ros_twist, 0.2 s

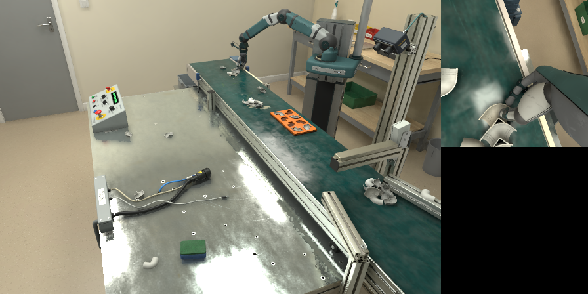R 26 -643 906, 59 -13 -80, -78 18 -60, 3, tips 18 24 125, 21 44 118, 5 40 64. Base. Camera 2286 436 1774, -74 -41 -53, -48 88 0

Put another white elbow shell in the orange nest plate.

twist: {linear: {x: 0.000, y: 0.000, z: 0.000}, angular: {x: 0.00, y: 0.00, z: 0.00}}
gripper: {position: 0.000}
thumb: {thumb_x: 0.003, thumb_y: 0.026, thumb_z: 0.000}
index: {index_x: 0.000, index_y: 0.000, index_z: 0.000}
middle: {middle_x: 0.000, middle_y: 0.000, middle_z: 0.000}
cmd_vel: {linear: {x: 0.000, y: 0.000}, angular: {z: 0.00}}
